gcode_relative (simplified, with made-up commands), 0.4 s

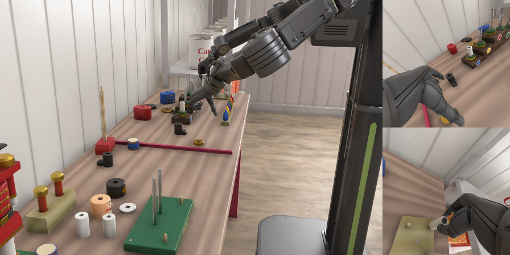R 547 -513 84, 0 0 -100, 87 -50 0, 9, tips 13 23 105, 13 52 105, 6 37 56, -8 34 50, -18 34 45. L 454 99 103, -6 -27 -96, -99 17 2, 61, tips 13 10 103, 12 -89 104, 5 -36 62, -8 -34 56, -18 -33 50. Base. Camera 249 1355 507, 18 -92 -34, -98 -19 1

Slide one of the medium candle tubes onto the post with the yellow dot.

T1 G91 G1 X0.4 Y-0.1 Z1.0 A0.0 B0.0 C0.0 S0.0
